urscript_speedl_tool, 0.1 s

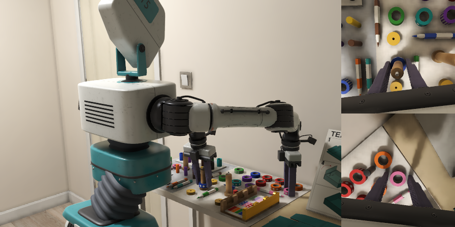R 436 603 1388, -1 100 0, -4 0 -100, 52. L 112 590 1467, 11 99 13, 77 0 -64, 41. Base. Camera 618, -1 20 98, 100 4 0

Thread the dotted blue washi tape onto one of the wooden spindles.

speedl(in_tool([0.000, 0.000, 0.000, 0.00, 0.00, 0.00]), a=5) # right
rq_move(179) # right
speedl(in_tool([-0.001, 0.001, 0.006, 0.00, 0.00, 0.00]), a=5) # left
rq_move(151) # left
set_base([0.000, 0.000, 0.00])
